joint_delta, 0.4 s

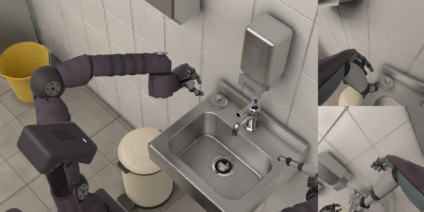R joints 13 -3 -6 100 67 49 -20, 569 -255 1145, 29 92 -27, 96 -29 4, 114, tips 15 -24 137, 21 109 141, 4 109 141, -13 110 136, -28 111 118. L joints 22 9 32 109 101 -36 -61, 629 196 972, 48 -32 -81, -61 -79 -4, 19, tips 15 -16 139, 15 -64 140, 7 -35 79, -9 -32 70, -23 -31 63. Torso joints 393. Camera -229 -599 2405, 39 46 -80, 73 -68 -4

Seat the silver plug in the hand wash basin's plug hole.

R500499500500499501500500 L480575506425534447424501t500500501i500497501l500500500
